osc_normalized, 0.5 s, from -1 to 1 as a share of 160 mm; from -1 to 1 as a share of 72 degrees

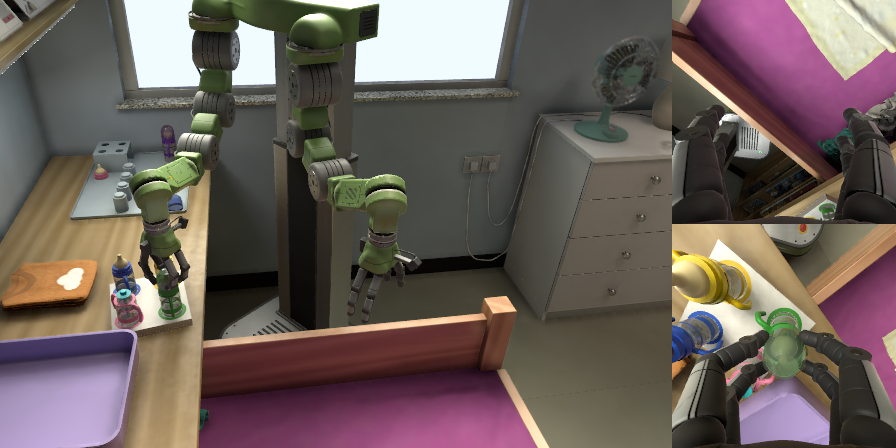R 507 115 126, 0 0 -100, -25 97 0, 30, tips 19 -23 145, 18 24 146, -18 23 145, -18 -23 146. L 253 569 194, 0 0 -100, 99 13 0, 126, tips 18 74 147, 18 -74 147, -18 -74 147, -18 74 147. Base. Camera 1008 1120 977, -62 -56 -54, -68 73 3

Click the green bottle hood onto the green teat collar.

[-0.003, -0.001, -0.017, 0.000, 0.000, -0.004, 0.45, 0.004, -0.064, 0.018, 0.000, 0.099, 0.024, 0.000, 0.087, 0.025, 0.000, -0.104, 0.029, 0.000, 0.000, 0.000, 0.000, 0.000, 0.000, -1.00, 0.000, 0.000, 0.000, 0.000, 0.000, 0.000, 0.000, 0.000, 0.000, 0.000, 0.000, 0.000, 0.000, 0.000, 0.000]
